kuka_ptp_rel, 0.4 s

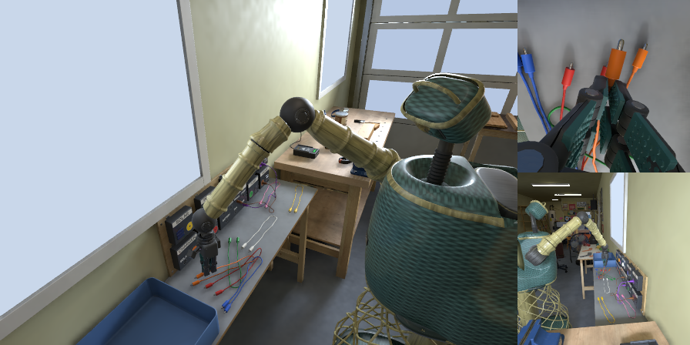R joints 129 -15 26 87 -15 -40 -12, 757 152 93, 2 3 -100, 77 -63 0, 5. Torso joints 622. Base. Camera 325 843 942, 27 -84 -48, -96 -29 -2

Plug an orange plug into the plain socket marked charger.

PTP_REL {A1 -1.30, A2 -0.77, A3 5.25, A4 2.95, A5 -7.98, A6 1.69, A7 4.10}
GRIP(0.0)
